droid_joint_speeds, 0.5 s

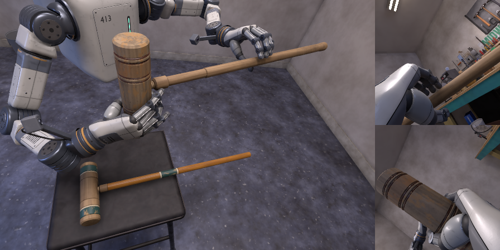R joints 6 37 4 106 143 -56 11, 393 -138 967, -28 91 32, 95 22 22, 34, tips 15 27 123, 20 93 127, 4 59 125, -12 74 122, -28 103 103. L joints 62 78 -67 131 -33 -33 109, 508 161 992, 87 -30 -39, -35 18 -92, 40, tips 15 -19 125, 21 -74 125, 4 -74 125, -13 -75 122, -27 -77 109. Torso joints 403. Camera 671 -355 1245, -38 56 -73, 75 66 12

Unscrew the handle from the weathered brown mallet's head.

[0.00, 0.00, 0.00, 0.00, 0.00, 0.00, 0.00, 0.80, 0.000, 0.000, 0.000, 0.000, 0.000, 0.000, 0.000, 0.000, 0.000, 0.000, 0.000, 0.000, 0.000, 0.000, 0.000, -0.50, -0.29, 0.04, -0.36, -1.59, -0.57, 1.01, 0.59, 0.000, 0.000, 0.000, 0.000, 0.000, 0.000, 0.000, 0.000, 0.000, 0.000, 0.000, 0.000, 0.000, 0.000, 0.000, 0.000]
